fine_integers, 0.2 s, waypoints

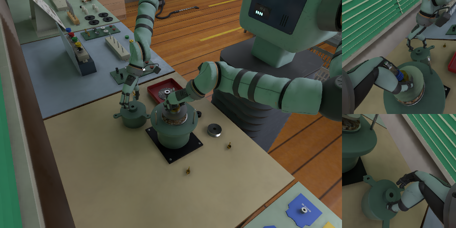R 550 -177 102, 0 0 -100, 90 43 -1, 52, tips 13 7 104, 20 72 106, 5 72 105. L 463 1 172, -11 -25 -96, -94 35 1, 21, tips 25 -16 104, 13 -61 105, 6 -38 53. Base. Camera 761 421 686, -38 -57 -73, -84 54 2
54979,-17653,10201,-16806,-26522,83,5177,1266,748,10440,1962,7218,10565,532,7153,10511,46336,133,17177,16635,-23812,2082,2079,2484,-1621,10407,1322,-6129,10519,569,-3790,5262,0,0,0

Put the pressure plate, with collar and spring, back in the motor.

54976,-17672,10197,-16806,-26523,81,5187,1301,715,10438,1955,7196,10565,536,7131,10508,46304,59,16722,16672,-23850,1996,558,1858,-4520,9502,1654,-3499,9615,570,-3792,5254,5,1,0
